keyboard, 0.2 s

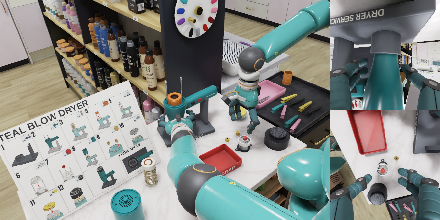R 212 621 725, -1 100 1, -37 -1 93, 58, tips 0 -38 145, 12 36 146, -12 37 146. L -10 650 813, -9 34 94, -100 -1 -9, 74, tips 0 46 145, 12 -45 146, -12 -46 147. Base. Camera 735, -5 60 80, 100 8 0

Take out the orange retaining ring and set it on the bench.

R> a24 r36 w9 z2 index 0 1 1
